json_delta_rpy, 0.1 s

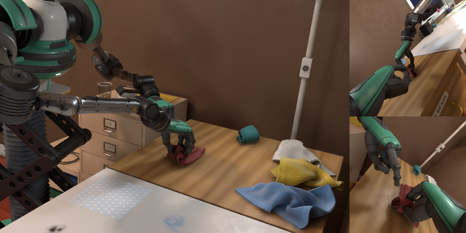R 526 -34 208, 12 18 -98, 53 82 22, 7, tips 16 39 122, 21 60 124, 4 61 125, -13 58 122, -28 60 109. L 448 56 219, 30 -32 -90, -63 64 -44, 0, tips 33 -78 95, 28 -109 121, 5 -41 64, -10 -37 59, -22 -38 54. Base. Camera 748 -1022 670, -22 92 -33, 97 25 7

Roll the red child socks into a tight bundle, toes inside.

{"right": {"grip": 0.00, "ring": {"ring_x": 0.0, "ring_y": -1.1, "ring_z": 0.0}}}
